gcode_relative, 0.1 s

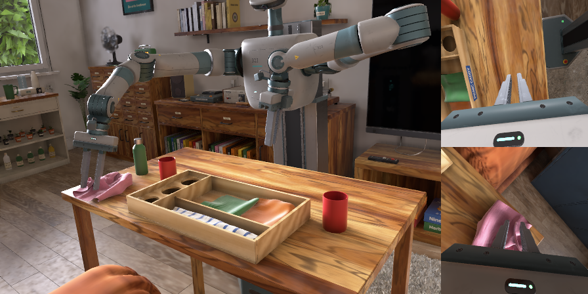R 860 -251 34, 33 0 -95, 56 -81 19, 30. L 439 170 131, 1 -17 -98, -100 0 -1, 16. Base. Camera 1425 802 460, -73 -63 -28, -64 77 -6

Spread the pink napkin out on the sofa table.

T1 G91 G1 X0.5 Y-0.4 Z0.2 A0.0 B0.0 C0.0 S24.1
